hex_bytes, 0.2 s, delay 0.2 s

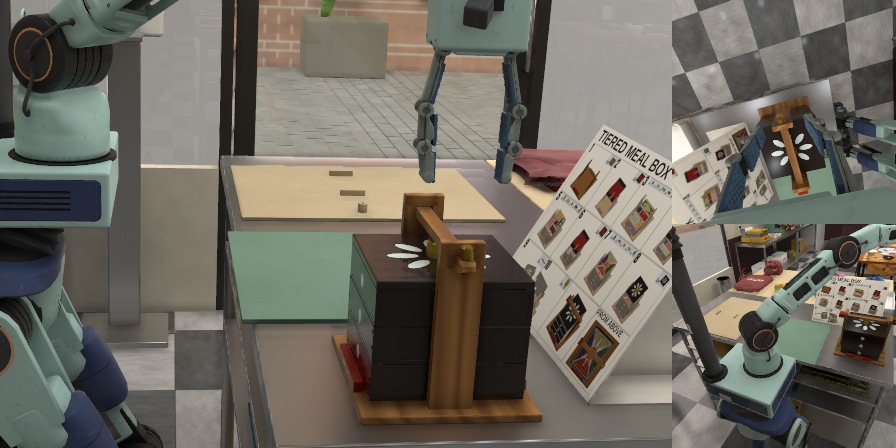R 152 266 1164, 0 100 0, -99 0 -14, 70. Base. Camera 578, 1 28 96, 100 -5 0

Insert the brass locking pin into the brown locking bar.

done
